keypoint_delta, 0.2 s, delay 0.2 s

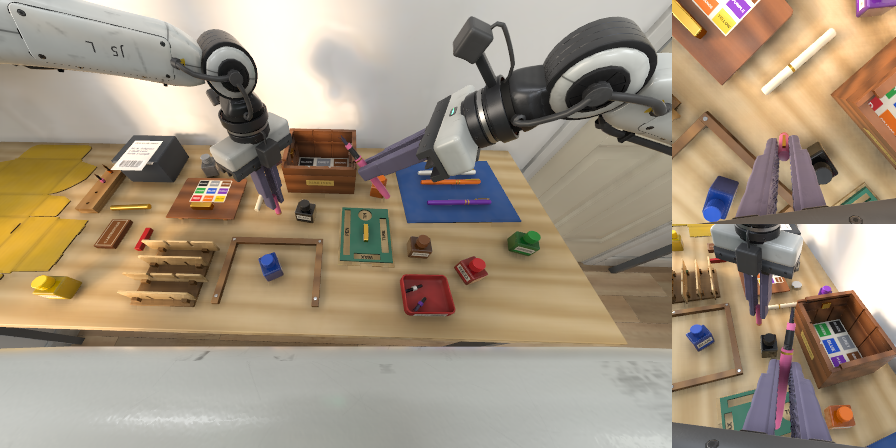R 59 271 300, -64 71 30, 43 0 90, 12. L -137 381 322, 0 100 -1, 59 0 81, 13. Base. Head 0 56. Camera 453, 0 83 56, 100 0 0

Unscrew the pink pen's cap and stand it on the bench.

R500500499505499512495499490 L500524499492499492507499512 B500500500 E499500
